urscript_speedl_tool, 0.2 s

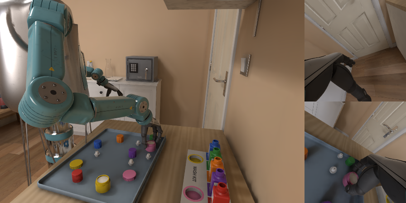R 2 381 683, 0 100 1, 62 0 78, 48, tips 15 15 125, 21 78 125, 4 79 125. L -276 375 1274, 0 100 0, -93 0 -38, 96, tips 15 12 123, 21 -106 124, 4 -106 125. Base. Camera 419, 1 28 96, 100 -2 0

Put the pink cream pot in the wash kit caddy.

speedl(in_tool([0.000, -0.001, 0.020, 0.03, -0.03, 0.00]), a=5) # right
rq_move(148) # right
set_thumb([0.000, 0.011, 0.000]) # right
set_index([0.000, -0.014, 0.000]) # right
set_middle([0.000, -0.014, 0.000]) # right
speedl(in_tool([0.000, 0.000, 0.000, 0.00, 0.00, 0.00]), a=5) # left
rq_move(0) # left
set_thumb([0.000, 0.000, 0.000]) # left
set_index([0.000, 0.000, 0.000]) # left
set_middle([0.000, 0.000, 0.000]) # left
set_base([0.000, 0.000, 0.00])
